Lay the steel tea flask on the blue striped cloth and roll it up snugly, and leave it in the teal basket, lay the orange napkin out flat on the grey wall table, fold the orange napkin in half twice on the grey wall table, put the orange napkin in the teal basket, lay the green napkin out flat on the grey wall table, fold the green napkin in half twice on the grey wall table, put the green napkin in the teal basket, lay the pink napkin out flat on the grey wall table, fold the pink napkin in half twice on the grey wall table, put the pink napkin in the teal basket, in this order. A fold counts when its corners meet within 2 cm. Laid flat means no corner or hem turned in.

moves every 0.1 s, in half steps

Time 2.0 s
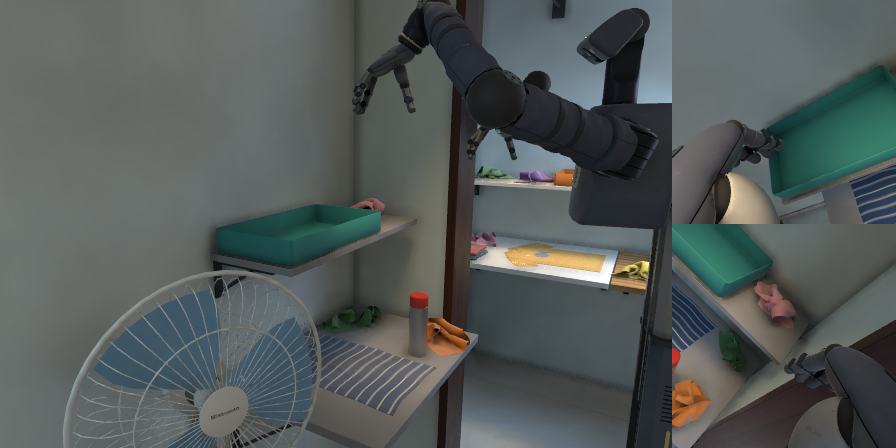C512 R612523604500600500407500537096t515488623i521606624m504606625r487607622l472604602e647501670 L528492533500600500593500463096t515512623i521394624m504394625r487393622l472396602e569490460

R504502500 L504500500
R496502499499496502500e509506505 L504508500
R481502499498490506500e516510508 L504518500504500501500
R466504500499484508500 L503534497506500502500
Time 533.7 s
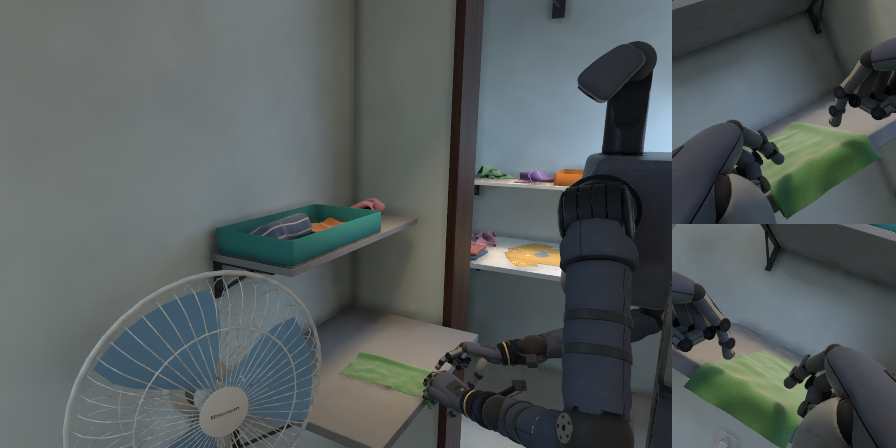C512 R575662538432573492428436526048t515504625i515590626m506543575r490540566l478539559e698613531 L561662517480574564555562445048t515496624i515410626m507456574r490460566l478461560e590605401

R500522496498506510500 L498510510512500507500
R500510496 L500502504507500505500
hold
hold
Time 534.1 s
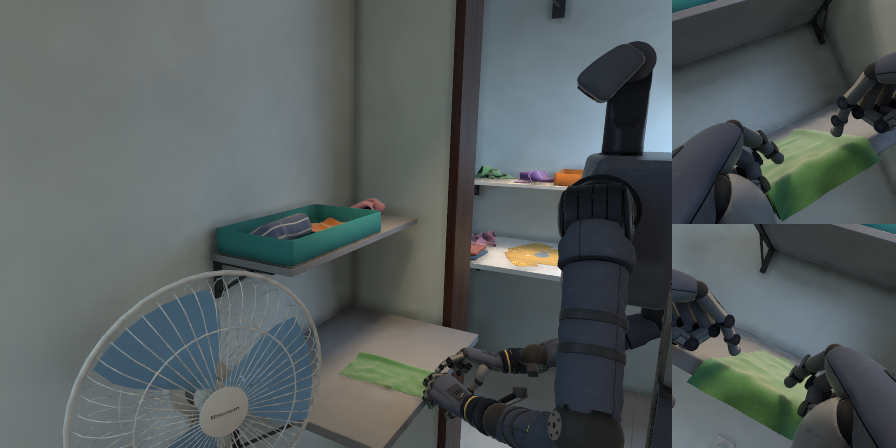C512 R575664538430571492430434528049t515503625i515591626m506543575r490540566l478539559e696613525 L561663518477571567554566448049t515497624i515410626m507456574r490460566l478461560e588606403

hold
hold
R494500504501502503500 L494504504502500501500
R488502508502502507500 L490506509504498501500
R486504509502502507500 L487508510506498502500
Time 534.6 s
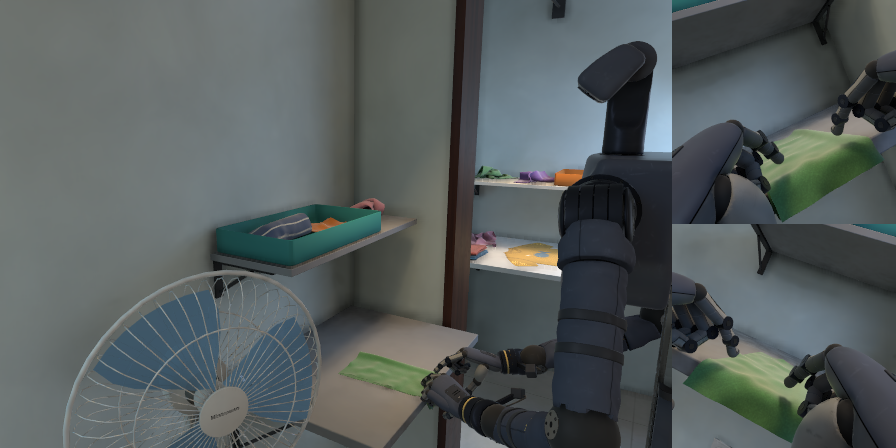C512 R573664539428569493432432528049t515503625i515591626m506543575r490540566l478539559e694613524 L560664519476570568554568449049t515497624i515410626m507456574r490460566l478461560e587607405

R485506511502502507500 L487510510505498504500
R483502511502502507500 L485504511505498504500
R484500509502502507500 L486500509505498504500
R483500511502502507500 L483500511505498504500
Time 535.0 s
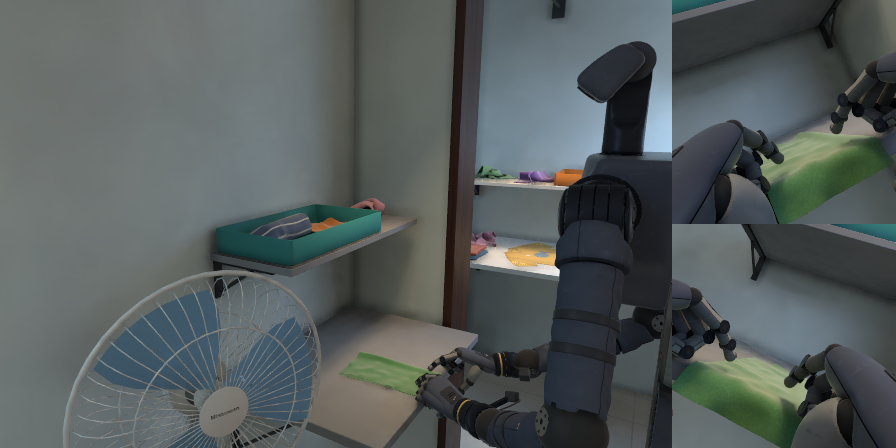C512 R569664541424565495436428528049t515503625i515591626m506543575r490540566l478539559e689615523 L556665521473566570552571453049t515497624i515410626m507456574r490460566l478461560e585608408

R483500511500502504500 L484500513506498502500
R481498510500502504500 L483500511506498502500
R483498511502502507500e483508511 L483498511505498504500
R484500509502502507500e485508516 L485500511505498504500
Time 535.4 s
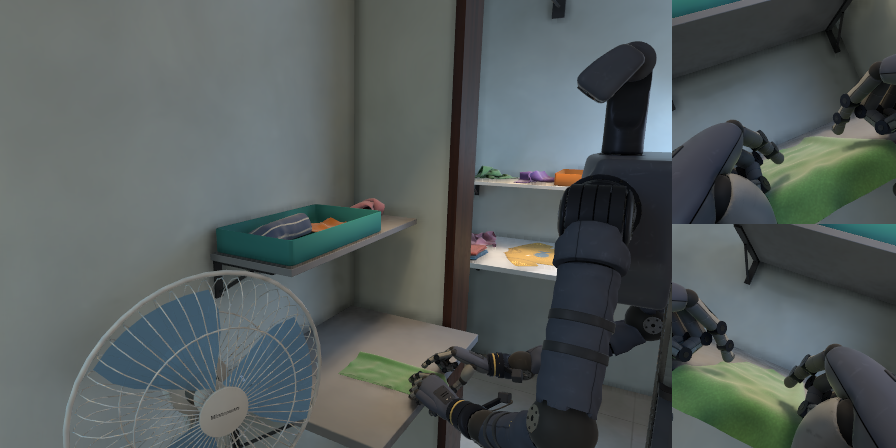C512 R565664543421562497440425528049t515503625i515591626m506543575r490540566l478539559e685616524 L552664524471562572551574457049t515497624i515410626m507456574r490460566l478461560e584610412

R486500509502502507500t500501500i500498500 L487498512507500505500
R494498504t500504500i500497500m500500499r500500499 L493498506505500504500t500495500i500504500m500500499l501500499
R500496500500500504500t500502500i500499500m500500499r500500499 L501496498504498501500t500497500i500502500m499500500l501500500
R504494495500500504500t500502500i500499500e504500506 L506496496504498501500t500496500i500503500
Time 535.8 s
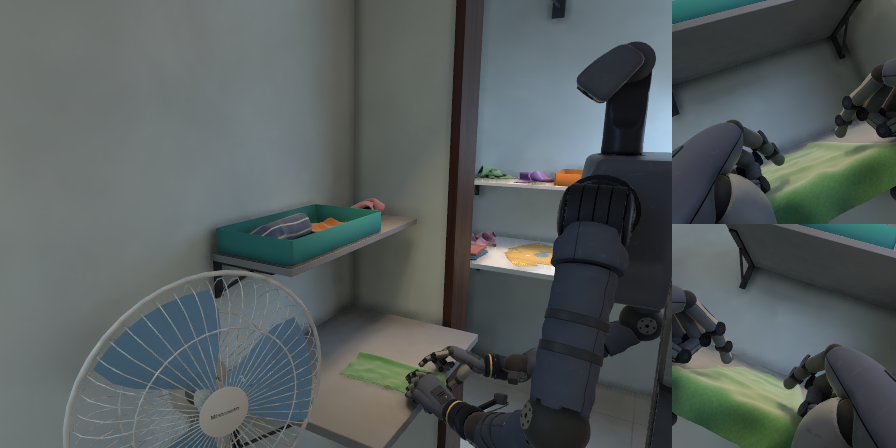C512 R563664544419559498443423528046t515505625i515589626m506543574r490540566l478539559e683617525 L551664525469559575550577460045t515494624i515412626m506456574r490460566l479461559e583610414

R506494496500502504500t500506500i500494500m500500498r500500498l501501498e507500505 L506494496503498503500t500499500
R505498498t500501500i500501500m500500501r500500501l501500500e504498500 L506498496t500496500i500504500
R506500496501500503500t500505500i500496500m500500499r500500499l500500499 L506500496502500501500t500499500i500502500
R507498494t501510500i501492500m500500497r500500497l500500498 L506500496t500496500i500503500
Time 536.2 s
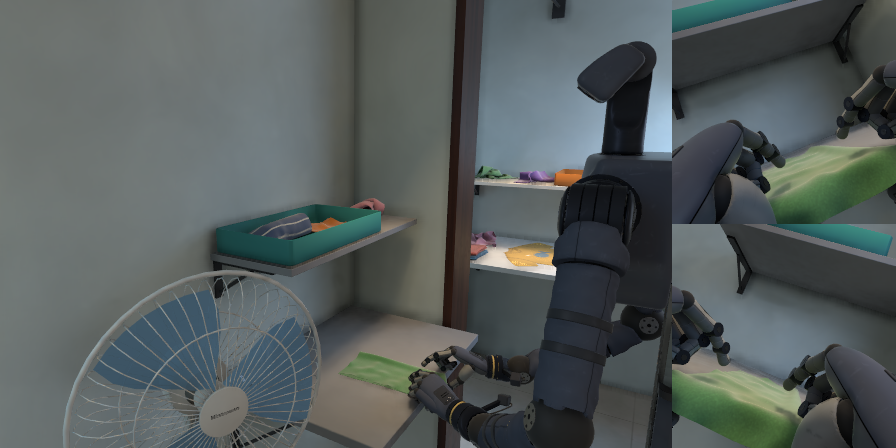C512 R565663544417556499446421528043t515508625i515587626m506543574r490540565l479539559e684617526 L552663524467557575549579462041t515492624i515415626m506456574r490460566l479461560e583610413

R508500495t501508500i501492500r500500497 L508500497502500501500t500492500i501507500m501500497r500499498l500500498
R508498497499500502500t501511499i501491499m500500497r500500497l501501497 L508500495t500489499i501510499r500500497l500500497
R506498496t500499500i500502500m500500504r500500502l500500502 L508498497m500500497l501500497
R506498496t499496500r500501503l500499503 L506496496t499503500i499496500m500500502r500500502l500500502
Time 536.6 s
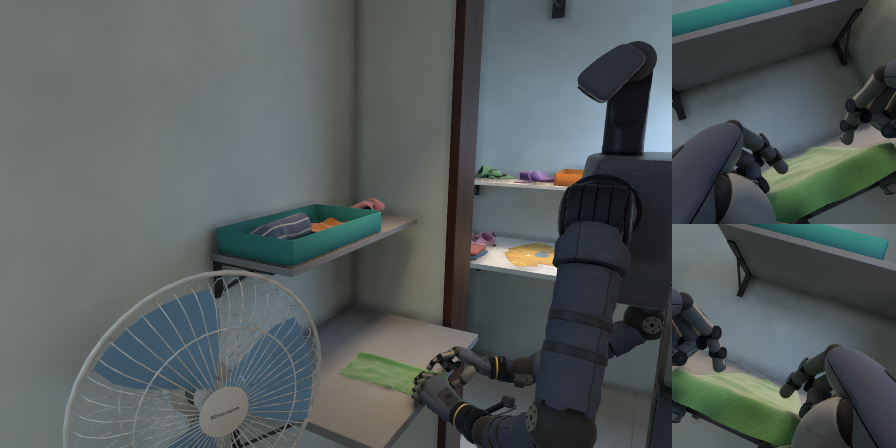C512 R566663542417556499446421528029t516516624i516577625m506543571r490540562l479540556e686616525 L554663523467556576548579462028t515483624i516424625m506456571r490460563l479461557e584610413

R506498496t499496500i499503500 L504498495t499505501i499495501r500500502l500500502
R506498496r500500502 L505498498r500500502
R505498498t500501500 L507496498t500499500i500502500l500500501
R505498498t500506500i500495500m500500499r500499500l500501500 L506496496t501493499i501507499m500500499r500499499l500500499
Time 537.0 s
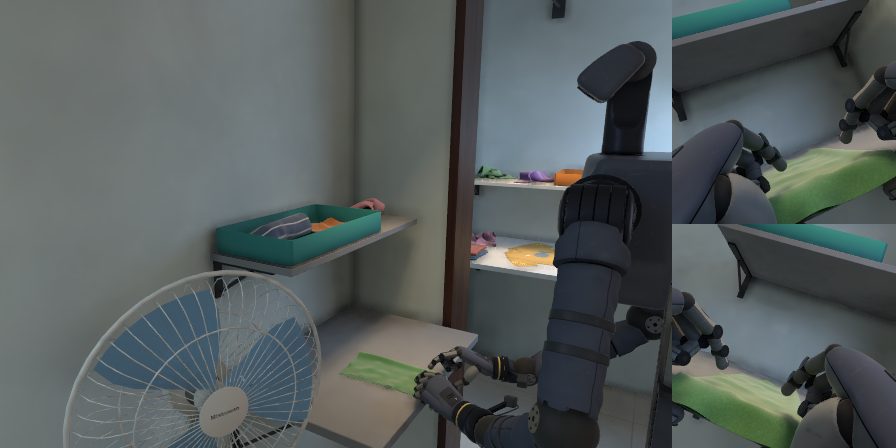C512 R567662542417556499446421528035t515512624i515580625m506543574r490540566l479539559e687616524 L555662522467556576548579462035t514487625i515420626m506456574r490460566l479461559e585610412

R506496496t500504500i500497500m499500500r500500501 L506498496t501496500i500503500m500500501r500500501l500500501
R506494496i500497500m500500499r500499500 L505496498t500496500i500503500m500501500r500500501l501500500e510502495
R506494496t500507499i501493499m500500498r500500498l501500499 L505494498t500493499i500507499m500500498r500500498l501500499
R506494496t500500499i500499500m500500501r500501500l501500501 L506494496t500499500i500501500m499500500r500499500l501500500
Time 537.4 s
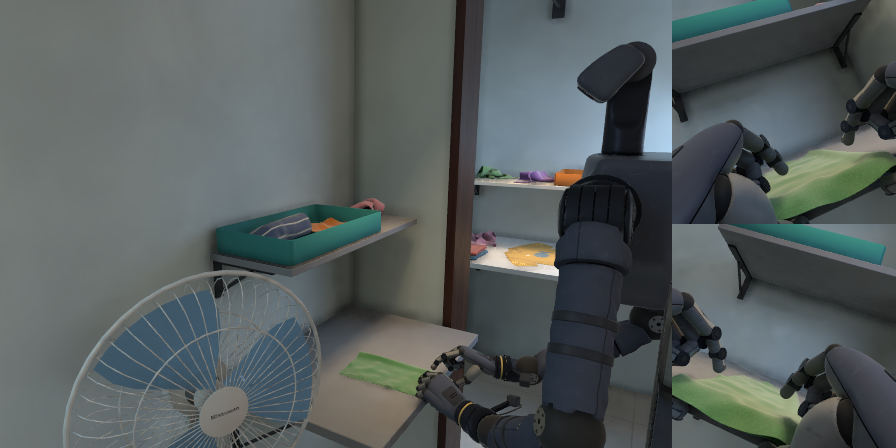C512 R569661541417556499446421528027t515517624i515575625m506543573r490540566l478539559e689615524 L556661522467556576548579462025t515481624i515426625m506457573r490460566l479461559e586610410

R503494497t500504500i500495500m500501500r500501500l501500500 L506494496t500496500i500505500m500500499r500500499l500500499
R503494497i500499500m500500501r500500501l500500501 L503494499t500499501i500500501m500500502r500500501l500500501
R503494499i500497499 L500494500t500497500i500503500m500500501
R500494500t500507499i500493499m500500498r500500498l500500498 L500494500t500498500r500500501
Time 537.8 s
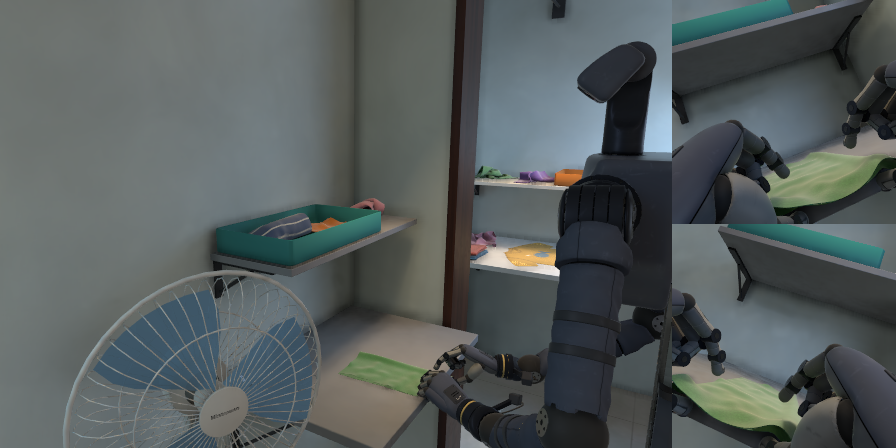C512 R570660540417556499446421528022t515521624i515572625m506543574r490540566l479539559e690615523 L557660521467556576548579462020t515478625i515428626m506457574r490460565l479461559e587609409

R500494500t500504500i500497500m500500501r499500500l500499500 L500494500t500496499i500505499
R499494502t500503500i500498501m500500501r500500501l500500501 L499492502t500497500i500503500
R497494503501500498500t500502500i500499500m500500501r500500501l500500501 L497492501t500497500i500503500
R495494502t500501500i500499500m500500501 L495494502498500499500
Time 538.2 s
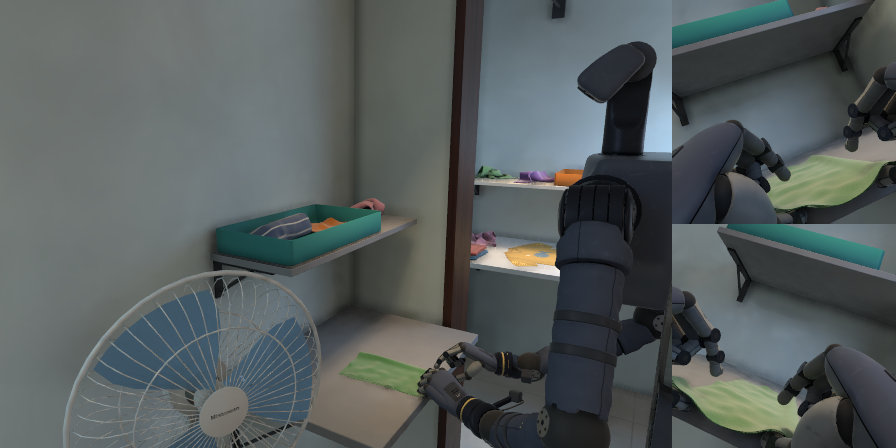C512 R569658541417556499446421528016t515525624i515568625m506543574r490540566l478539560e690614523 L557658521467556576548579462015t515474624i516432625m506457574r490460566l479461560e586609409

R495494502499500497500t500501500i500498500m500501500 L495494502t500498500i500502500
Rt500505499i500494499m500500498r500500498l501500498 Lt500494499i500507499m500500498r500500498l500500499
R499498502500500500500t500501500i499500500m500501500r500500501l501500500 Lt500499500i500501500m500500501r500499500l500501500
Rt500505499i500496499m500500499r500500499l500500499 Lt500495499i500505499m500500499r500500499l500500499
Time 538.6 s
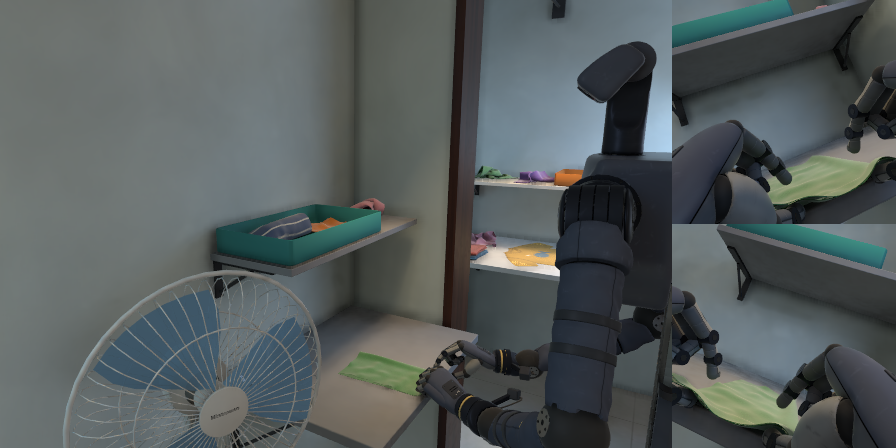C512 R568658541418557499445421528011t516529624i515565625m506544573r490540565l479539559e690615524 L556658522468557575549579462009t515470624i516436625m506457573r490460565l479461559e586609408

Rt500499500i500501500m500500501r500500501l500500501 Lt499502501i499497501m500500501r500500501l500500501
Rt500503499i501496499m500500499r500500499l500500499
Rt500506499i501493499m500500497r500500497l500500497 Lt500503501
Rt500508498i501492498l501500497
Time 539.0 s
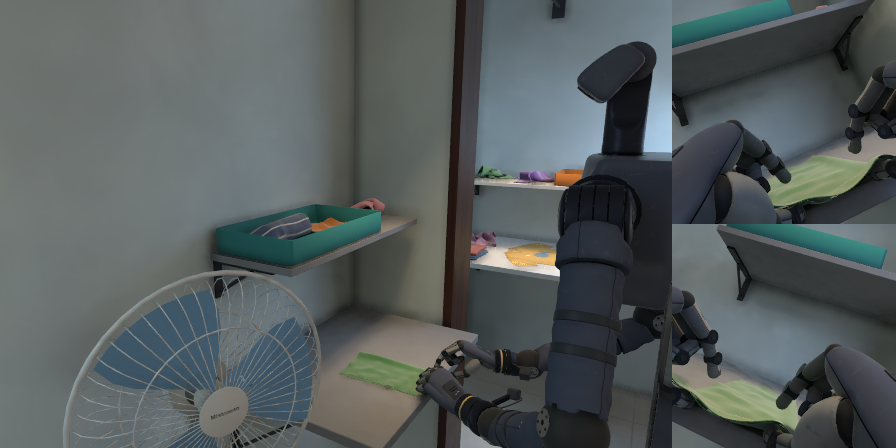C512 R568658541418557499445421528006t516531623i516562624m506544572r490540564l479539558e690615524 L556658522467557575549579462012t515472625i515434626m506457574r490460566l478461560e586609408

Ri500494499m500500497r500500497l501501497
Rt499493502i498508502m500500502r500500502l500500502
Rm500500502r500500502l500500504
hold
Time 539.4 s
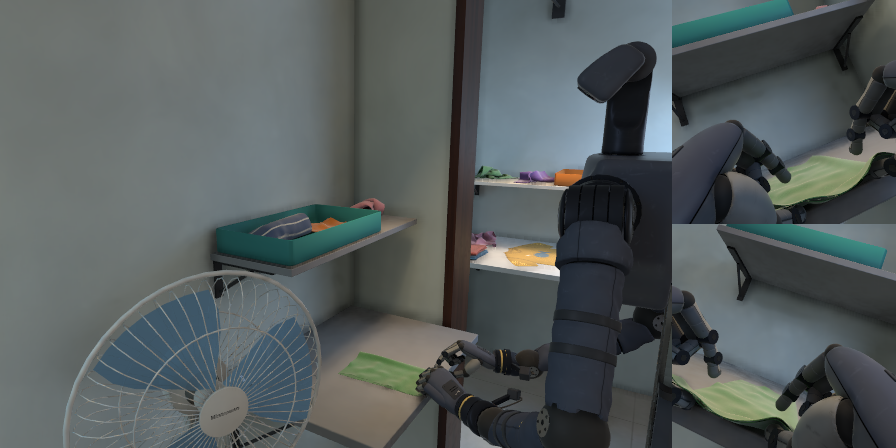C512 R568658541418557499445421528009t515530624i515564625m507544572r490540564l479539558e690615524 L556658522467557575549579462012t515472625i515434626m506457574r490460566l478461560e586609408

Rm500500502r500500502
Ri500501500
hold
Rt500502500i500498500m500500501 Lt500498500i500503500
R503500499t501507499i501494499m499500500r500500499l500500499 L500500500498500499500
R504502500501500498500t500504500i500495500m500500501r500501500l500499500 L503500499t500497499i500503499
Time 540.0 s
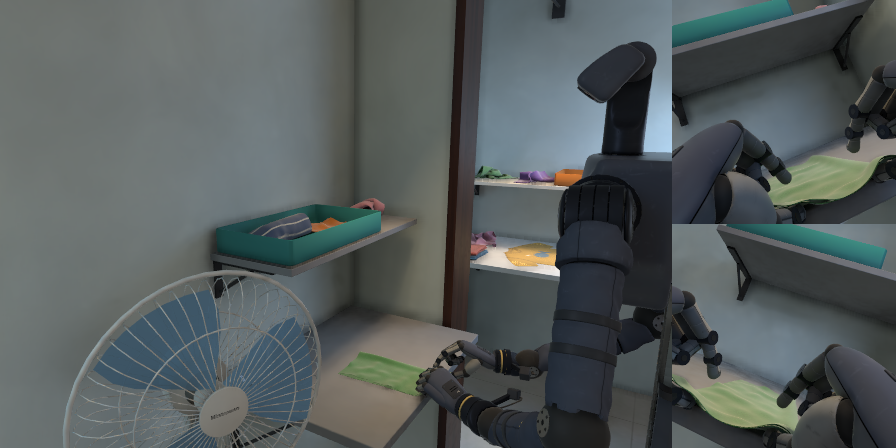C512 R569658541418557499445421528009t515530624i515564625m506544574r490540566l479539560e690614524 L556658522468557575549578461010t515471625i515435626m506457574r490460566l478461560e586609408

R504504500t500503499i500497499m499500500 L503502499t500493498i501507498r500500499l500500499
R503504499499498497500t500498500i500501500m500500501r500500501 L503504499499502497500t500495500i501505500r499500500
R501504498t500499500i500499500 L503504499t500498499i500504499r500500499
R501502498t501504499i501496499m500500499r500500499l500501499 L503504499498500499500t500503501i500499501r500500501l501500500
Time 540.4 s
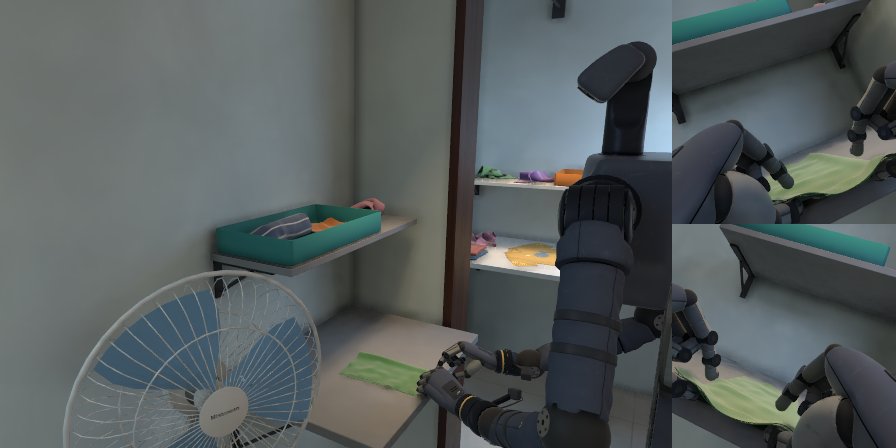C512 R569659541419558498443423528007t515531624i516562625m506544575r490540566l479538560e691614524 L557658521469558575549577460002t515466624i516441625m506457574r490460565l478461559e586608408

R501502498501500498500t500503501i500498501m500500499r499500500l500501500 L503504499498500499500t500501500i500499500
R503504499i500498501m500499500 L503502499t500496499i500504499m500500499r500500499
R503504499499500497500t500502501i500498501m500500501r500500501 L503504499498500499500t500496500i500504500m500500501r501500500
Rt500505500i501495500 Lm500500501r500500501
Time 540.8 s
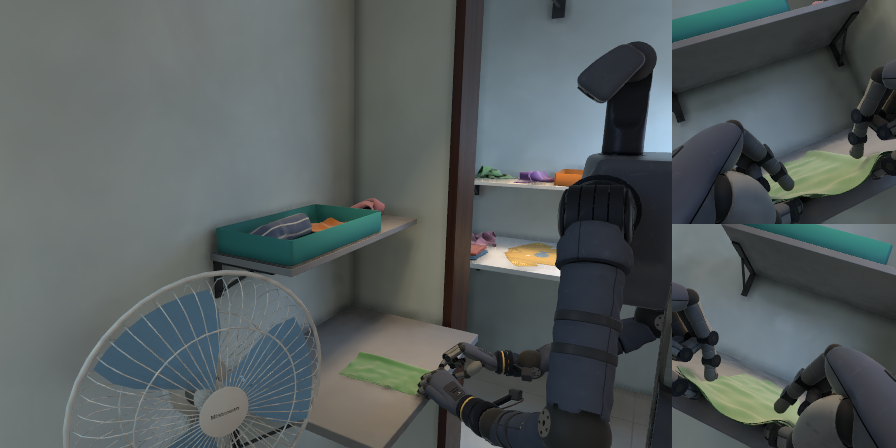C512 R570659540420560498442423528002t515534625i516559626m506543574r490540566l478539560e691614524 L557659521469559574550577459000t515464623i516444625m506457574r490460565l479461559e587608408

Rt500506500i501494500 Lt500498501i500502501r500500501
Rt500505500i501494500 Lt500497500i501504500
Rt500505500i501494499 Lt500496500i501505500
Rt500506499i501493498 Lt500496500i501505499
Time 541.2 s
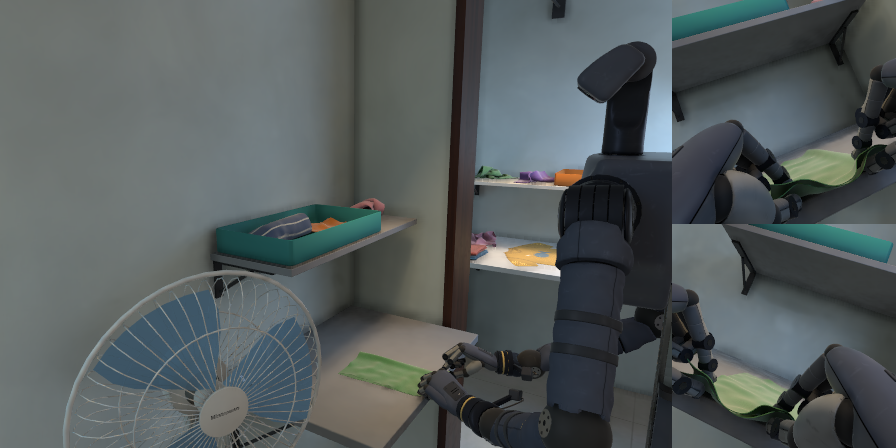C512 R570660540420560498442424528000t515539625i517554626m506544575r490540566l478539560e691614524 L557660521469560574550576459000t515462624i517446626m506457575r490460566l479461559e587609408

Rt500508499 Lt500496500i501506499
Rt500505498i500495498 Lt500494500i501506498
Rt500509497i501490497m500500498r500500498l501500499 Lt500493499
Rt501513495i502485495m500500497r500500497l501500497 Lt500495499i500504499
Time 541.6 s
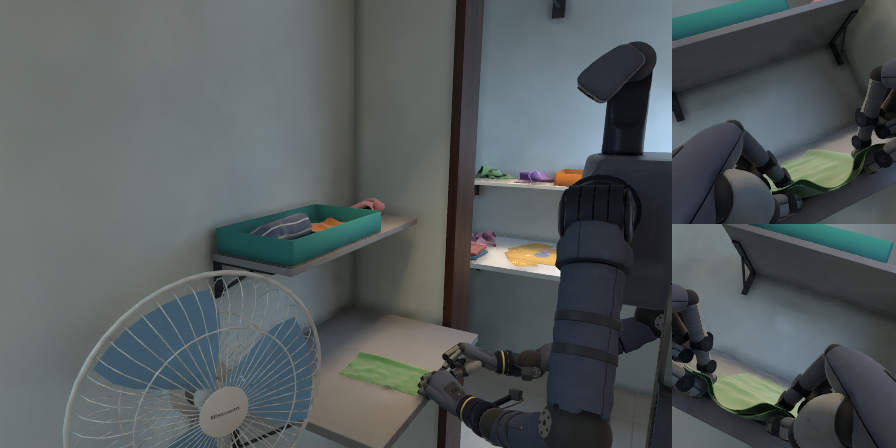C512 R570660540420560498442424528000t515540625i516554626m506544574r490540566l479539560e691614524 L557660521469560574550576459000t515461626i517446626m506457575r490460566l479461559e587609408

Rt501515495i502484495m500500497 Lt501491497i501509497m500500498r500500498l500500499
Rm500500497r500500497l501500497 Lt501487495i502514495m500500497r500500497l500500497
Rm500500497r500500497 Lt501485495i502515495m500500497r500500497
Rm500500497r500500497l500500498 Lm500500497r500500497l501500497
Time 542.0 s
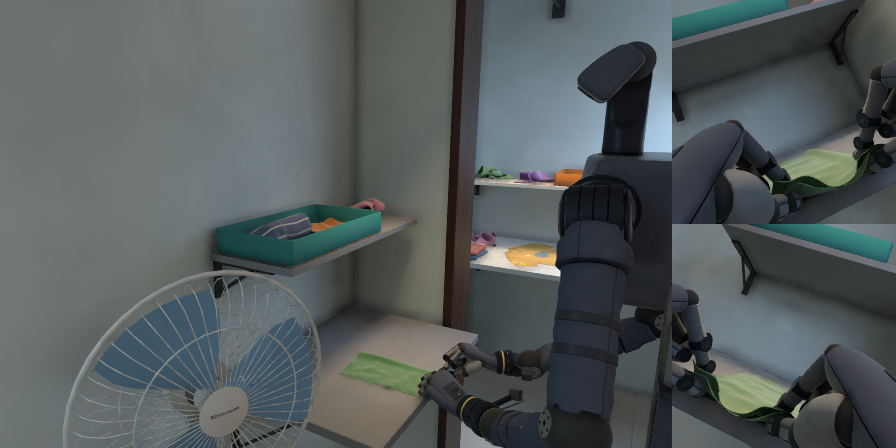C512 R570660540420560498442424528000t515539625i516553626m506544570r490540562l479540556e691614524 L557659521469560574550576459000t515461625i516447626m506457572r490460564l479461557e587609408

Rm500500497r500500497l500500498 Lm500500497r500500497
Rm500500497l500500498 Lm500500497r500500497l501499498
Rm500500497r500501497l500501498 Lm500500497r500500497l500500498
Rm500500497l500501498 Lm500500497r500500497l500500498
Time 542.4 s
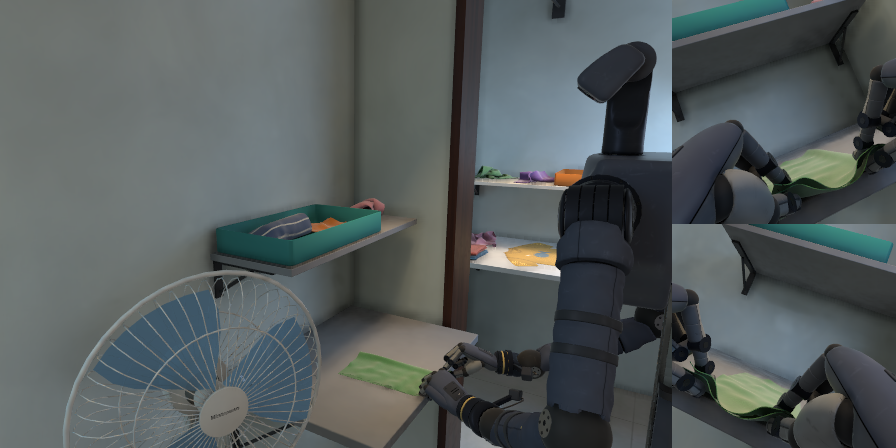C512 R570660540420560498442424528000t515539625i516553626m506544566r490540559l479540553e691614524 L557660521469560574550577459000t515461625i516448626m506457568r491460560l479460554e587609408

Rm500500497r500501498l500501498 Lm500500497l500500498
Rm500501498 Lm500500497r500499498l500499498
Rr499501499l500501499 Lm500500497
Rm500501499 Lm500499498r499499499l500499499
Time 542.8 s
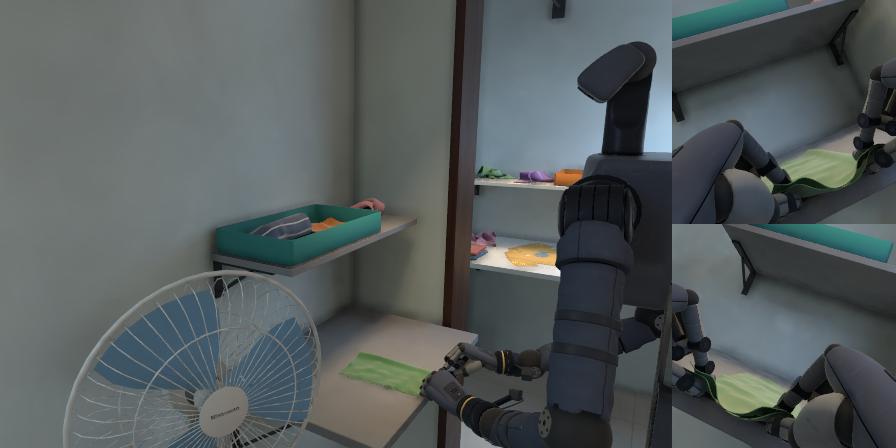C512 R570660540420560498442424528000t515539625i516553626m506545563r490541557l478541551e691614524 L557659521469560574550577459000t515461625i516448626m506457564r491459558l479460552e587609408

Rr500501499 Lr499499499l500499499
Rr500501499 Lm500499499
Lr500499499
R500498500 L500498500498502499500r500498499l500499500
R495490502499498497500 L495490502497502497500
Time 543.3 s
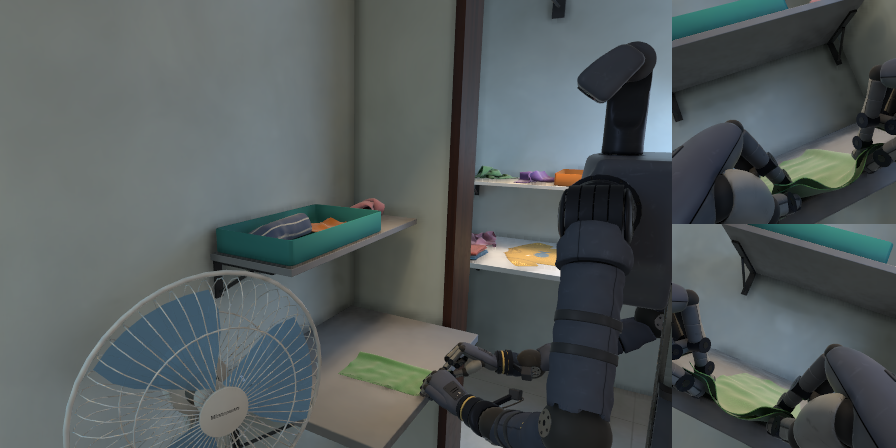C512 R570659540420560497442424528000t515539625i516553626m506545563r490542556l478542551e691614524 L557659521470560574550576458000t515461625i516448626m506455563r490457556l478458551e587608407

R492480505498498493500r500501500 L490480505493500495500
R486468509496498488500 L486470508490500492500
R480460512495498485500 L480462512487502489500
R478460513494498483500 L478460513485502488500
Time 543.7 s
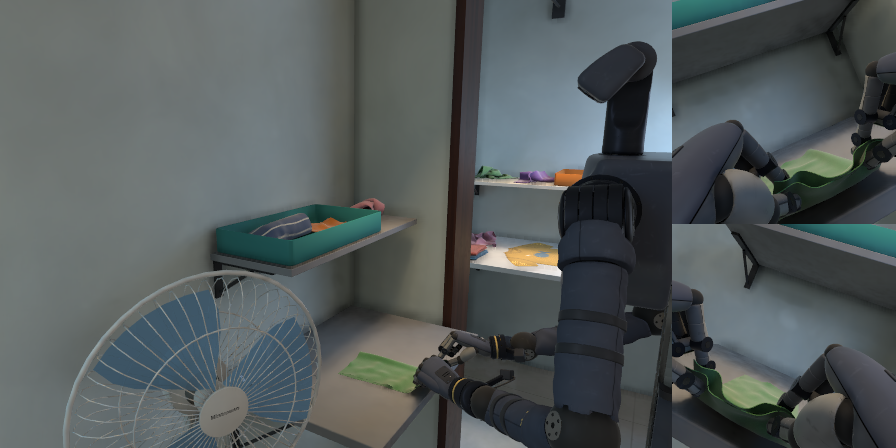C512 R566652542426567494434431530000t515540625i516553626m506545563r490543556l478542551e693615529 L553653523475568569555568452000t515461625i516448626m506455563r490457556l478458551e588607405

R476464512494498483500 L478462513485502488500
R475466514494498483500 L477464515488504487500
R477470515495496481500 L476466517490504487500
R473472513493496480500 L474472518486504486500
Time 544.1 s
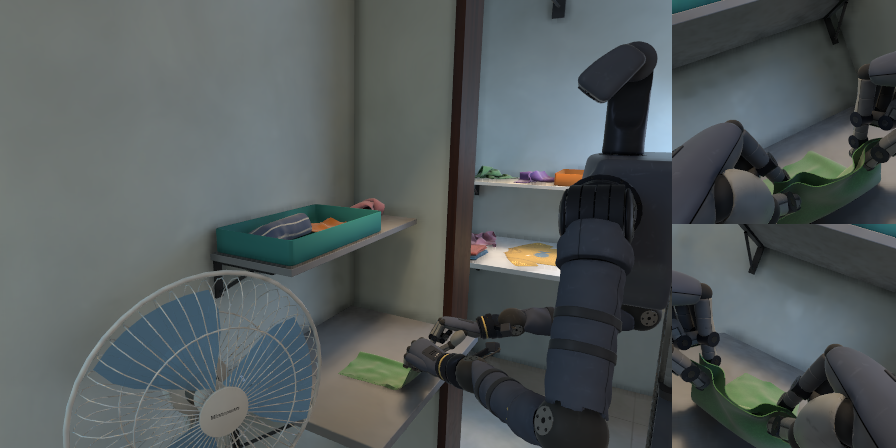C512 R561645545437577489424442531000t515540625i516553626m506545563r490543556l478542551e690617540 L549645526484576563560558445000t515460625i516447626m506455563r490457556l478458551e583606405

R467474517492496477500 L469476518481504484500
R464474520490496475500 L464478520478504481500
R461478523491496473500 L462480522478506479500
R458482525491494473500 L459484523478506479500
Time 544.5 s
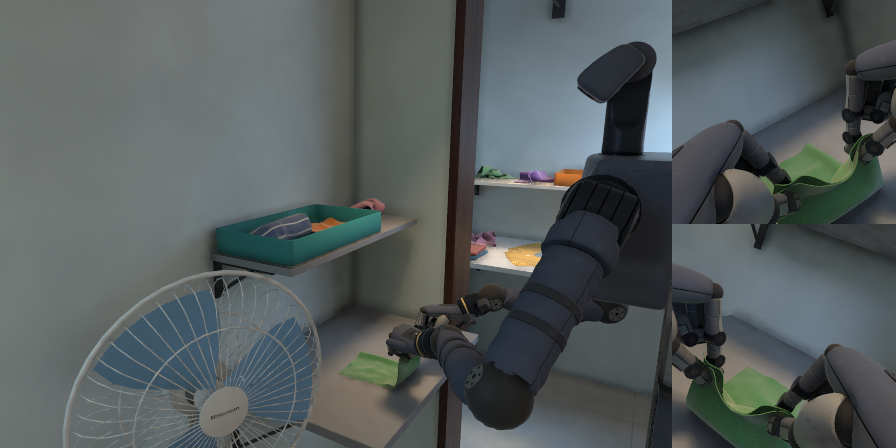C512 R553641549453586482414460532000t515540625i516553626m506545563r490543556l478542551e679618555 L541641530497587550564540434000t515460625i516447626m506455563r490457556l478458551e559595410

R456484524491494473500 L456488524478506479500
R456490524491494473500 L456490524480506479500
R456496526490494475500 L458494525479506481500
R458500526490494475500 L459500527481506482500
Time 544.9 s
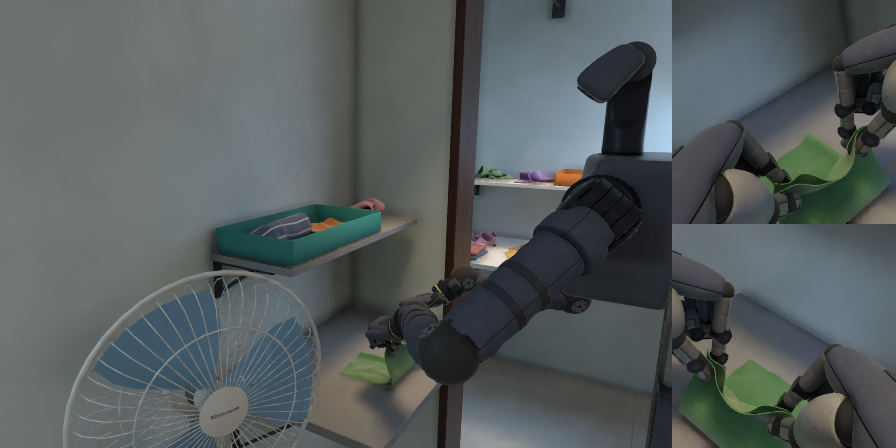C512 R544639554472592474407480530000t515540625i516553626m506545563r490543556l478542551e661617567 L532640535512593536565519427000t515460625i516447626m506455563r490457556l478458551e543584420

R458508525490494477500 L459508527484504481500
R459514523491496479500 L460514525484504481500
R461518523492496482500 L463518524485504483500
R463520522492496482500 L463522522486504486500e472464556
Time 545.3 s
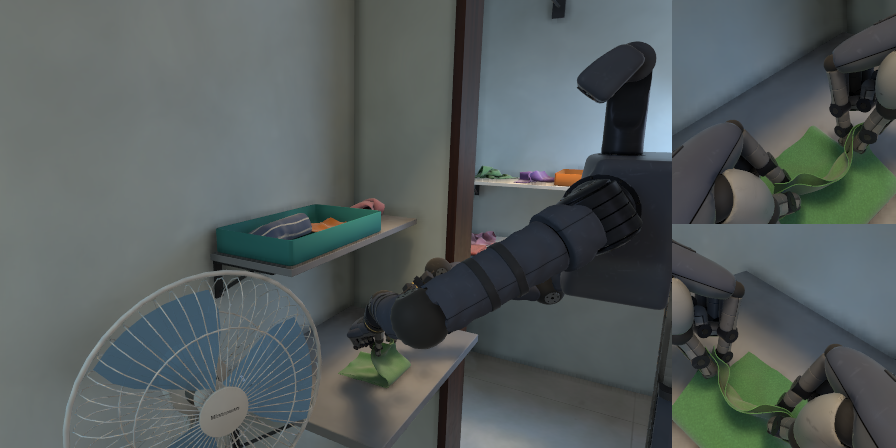C512 R536643559488593466404498527000t515540625i516553626m506545563r490543556l478542551e646612573 L524643540526594524564502423000t515460625i516447626m506455563r490457556l478458551e534575432

R465524523493498484500 L466526521488502487500
R466528521494498489500e453476516 L468526522492500488500
R469530520495500490500e458474520 L470530521493500491500
R473530520497500492500e463478511 L474530518492500493500
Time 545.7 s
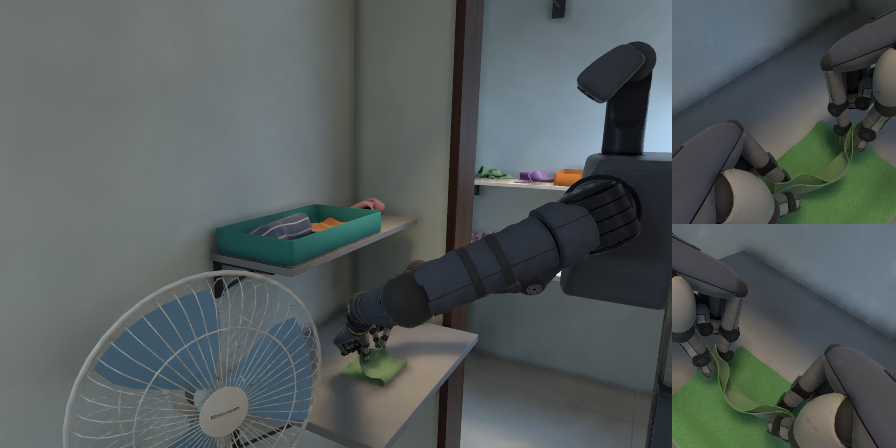C512 R529649564498593462404508526000t515540625i516553626m506545563r490543556l478542551e635607577 L517650545534593517563491423000t515460625i516447626m506455563r490457556l478458551e531572444

R480524514498500495500 L480524514496500494500
R488516508500500496500 L486516509497500497500
R495506502
L500502500
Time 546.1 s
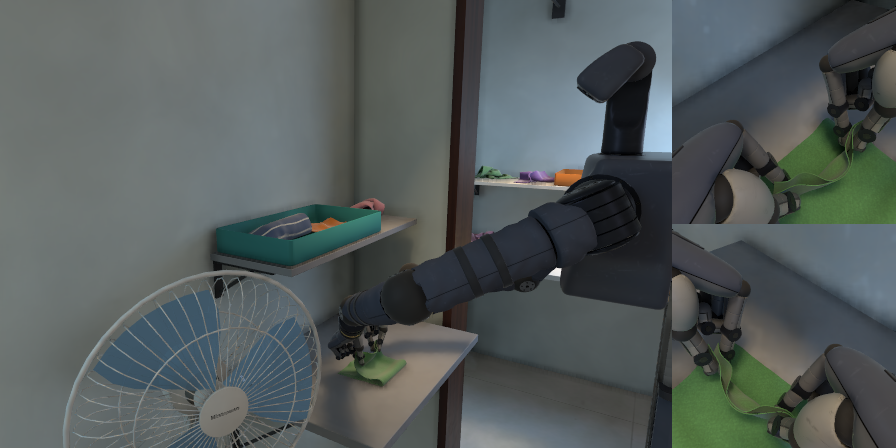C512 R527652565500592461404511525000t515540625i516553626m506545563r490543556l478542551e630604577 L514653547536592515563488423000t515460625i516447626m506455563r490457556l478458551e532573450

hold
hold
hold
hold
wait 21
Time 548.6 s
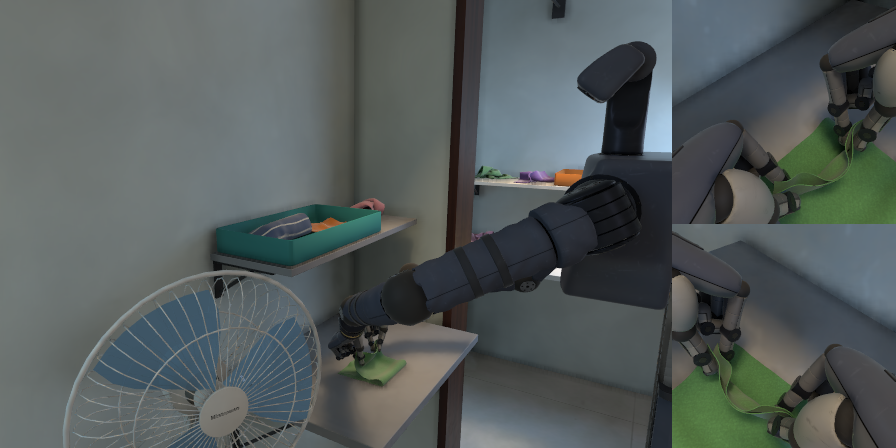C512 R527652565500592461404511526000t515540625i516553626m506545563r490543556l478542551e630604577 L515653546536592515563488423000t515460625i516447626m506455563r490457556l478458551e532573449

R492506503497502497500 L495504502500498496500
R486510508494504493500 L489508506497498492500
R483510511494502493500 L488512508497498492500
R486510509494502493500 L486510508497496492500
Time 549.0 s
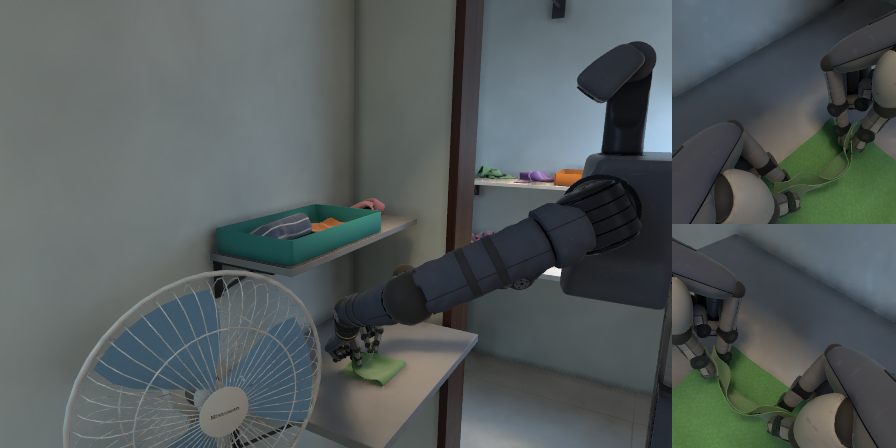C512 R524654567504590458405516527000t515540625i516553626m506545563r490543556l478542551e626602576 L513655548540590514564483425000t515460625i516447626m506455563r490457556l478458551e533575453

R487510510494504493500 L487510506497496492500
R488508508494504493500 L487508506496498494500
R492504505t501509496i502490496m500499503r500499502l500499501 Lt501491496i502509496m500500503r500501502l500501501
Rt500500499i500500499m500498507r500499503l501498505 Lt501500498i500500499m500501506r500502506l501502505
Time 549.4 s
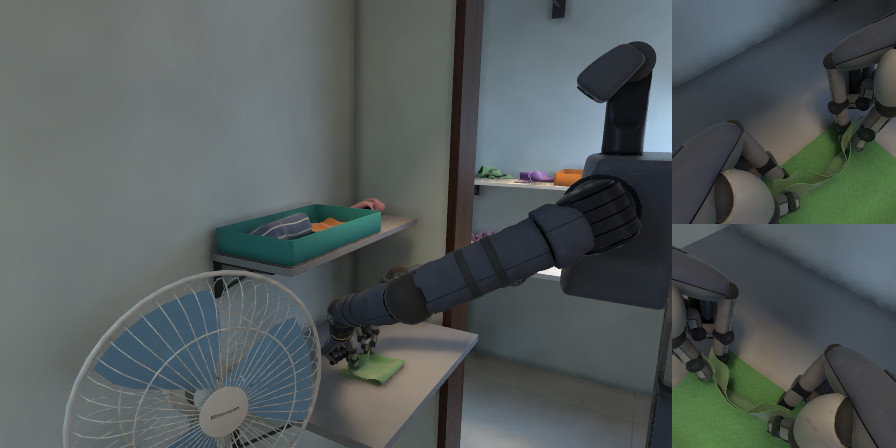C512 R522656568506589454406521528000t515540625i516554626m506544564r490543557l478541552e621600575 L511656549544589513564479426000t515460625i516446626m506455564r490458557l478459552e534576457

Rt500494499i499506499m500499507r500498508 L500500500500500500500t500507499i499494499m500501510r500502505
Rt500493500i499507499r500498507l501499506 Lt500507500i499493499r500501507
Rt500493500i499507500m500500502 Lt500507501i499493500m500500505r500501505l500500502
Rt500497500i499503500m500500502r500500502l500499502 Lt500503500i499496500r500501503
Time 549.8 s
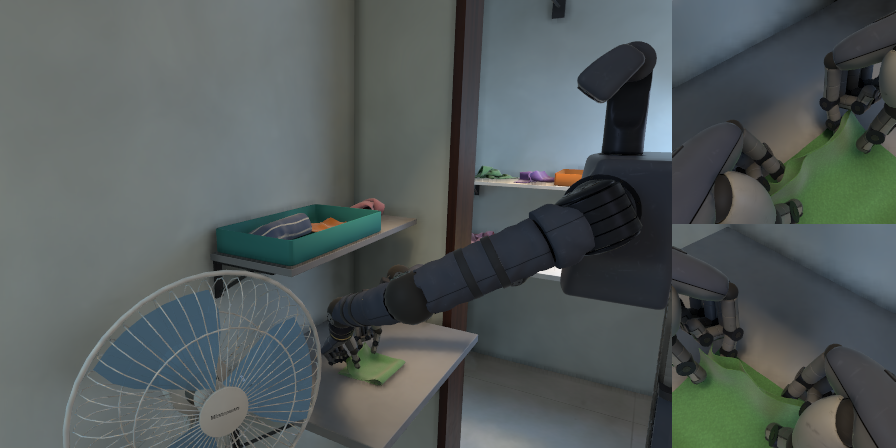C512 R522656568506589455406521528004t515533624i516561625m506544571r490540565l479539558e621600575 L511656549544589513564479426004t515467624i516440625m506456574r490460565l479460556e534576457

Ri500501500m500500502r500500502l500500502 Lt500501500i500499500r500500502l500500502
Rm500500502r500500501l500500501 Lr500500501
Rm500500502 Ll500500502
Rm500500502
Lt500499500l500501501
hold
Rt500497500i499503500 Lt500503500i499497500
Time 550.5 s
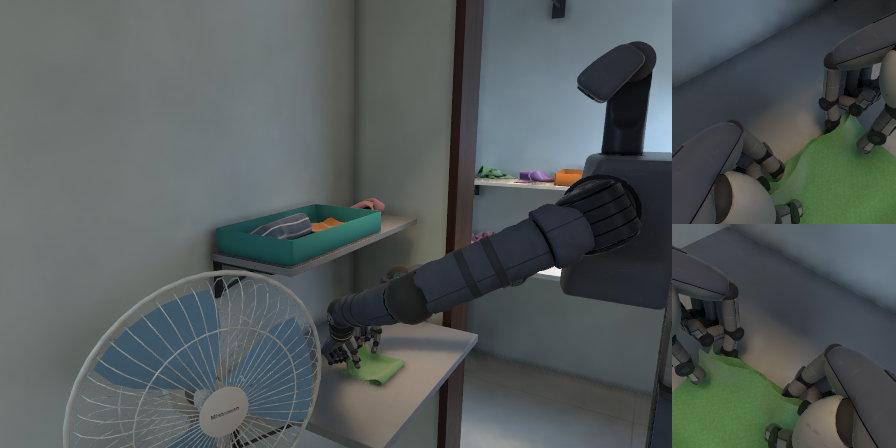C512 R522656568506589455406521528005t515533624i516561625m506544574r490540566l479539560e621600575 L511656549544589513564479426004t515467624i516439625m506456574r490460566l478461559e534576457

R496500499 L497500503t500503500
R492500499500498500500t500495500i499505500 L493500506500498500500t500505500i499495500l501500500
R489500502t500496500i500504500 L493500508t500504500
R490500503t500496500i500504500 L491500507t500504500i500495500
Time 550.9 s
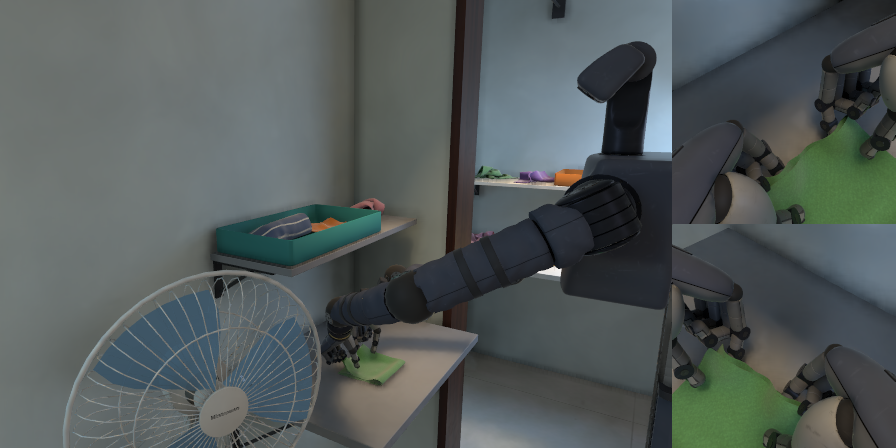C512 R520656568506589455406521527012t515528624i515566625m506544574r490540566l479539560e619598575 L509656550544589513564479426012t515472624i515435625m506456574r490460566l479461559e534576459

R490502503t500496500i500504500 L493502508t500505500i500495500
R490500505t501496500i500504500 L495502509
R490500505t501495500i500505500 L495502509t501505500i500495500
R490500503t500496500i500504500 L493500508t501504500
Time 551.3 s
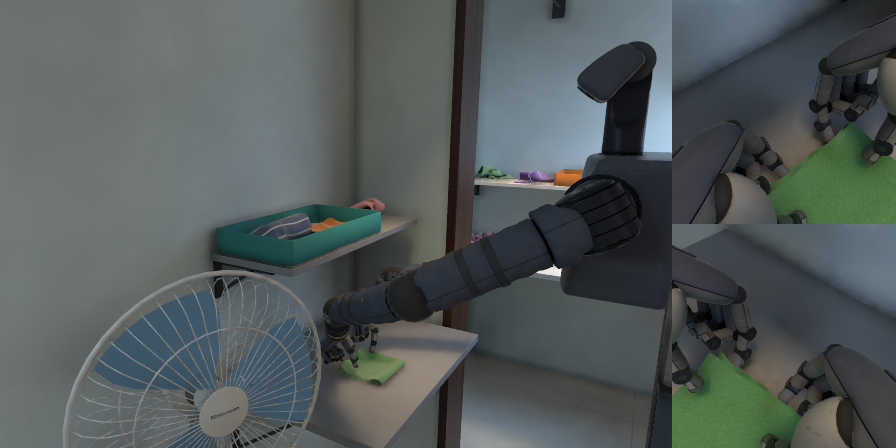C512 R518656569506589455406521527020t515523624i515571625m506544574r490540566l479539560e617597574 L508657552544589513564479426020t515477624i515429625m506456574r490460566l479461559e535577462

R492494503t500495500i500505500 L493492506t500505500i500495500
R493486506t500496500 L490484503t500504500i500496500
R495480507t500495500i500504500 L491482501t500505500i500495500
R497480507t500496500i500504500 L494480500502500501500t500504500
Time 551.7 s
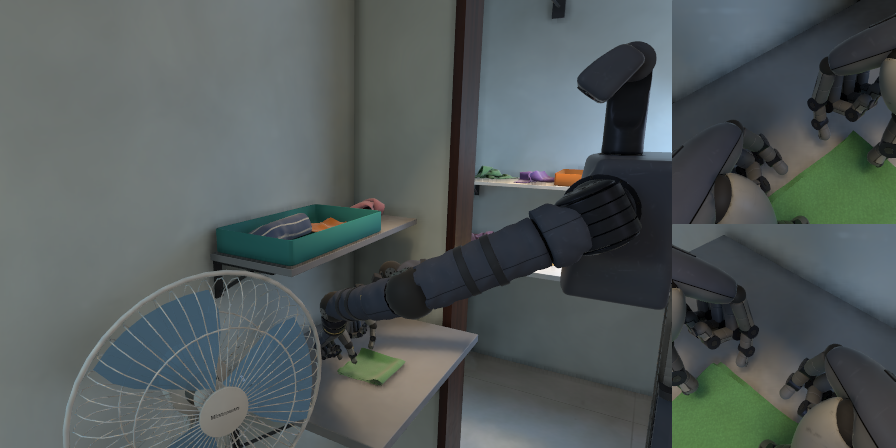C512 R517653570506589455406521527028t515517624i515576625m506544574r490540566l479539560e615595575 L506654552544589513564479426028t515483624i515423625m506456574r490460566l479461559e535576463

R511474504504502506500 L502474490504500506500e483478467
R527468498507502509500t500498500 L511468476505498510500t500502500i500498500
R537464493509502510500 L519462469506498511500
R537462493508502512500t500498500i500501500 L521462469506498511500t500502500
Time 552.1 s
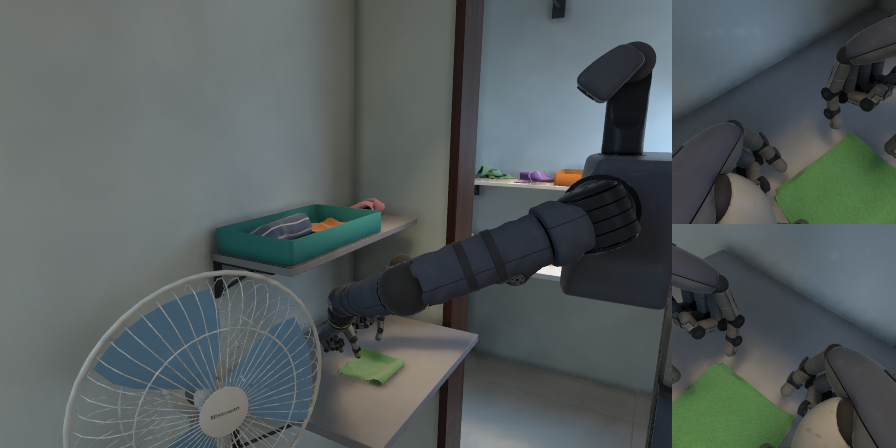C512 R522646570499592460405512530031t515515624i515578625m506544574r490540566l479539560e624600578 L508646548536591518567488426032t515485624i515421625m506456574r490460566l479461559e531570452

R536464495508502512500t500499500 L520464471506498513500t500501500
R534466496509502510500t500499500i500502500 L520466471506498513500t500501500i500499500
R534466496509502510500t500499500 L520464471506498511500t500501500
R532466495507502509500 L517466472507498509500
